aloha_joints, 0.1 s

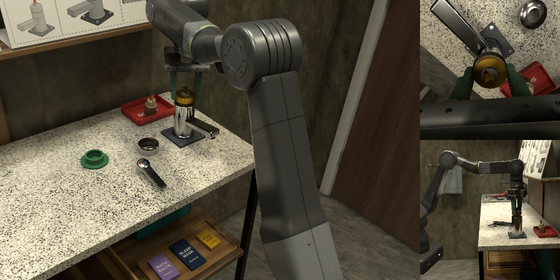R joints -4 42 47 0 91 -157, 675 -24 949, 0 0 -100, 33 94 0, 48. Torso joints 281. Base. Camera -210 382 1471, 72 -40 -56, -44 -90 8
[-0.067, 0.728, 0.822, -0.001, 1.586, -2.734, 0.44, 0.281, 0.000, 0.000, 0.000]

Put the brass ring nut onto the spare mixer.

[-0.062, 0.731, 0.824, 0.005, 1.586, -2.739, 0.34, 0.281, 0.000, 0.000, 0.000]
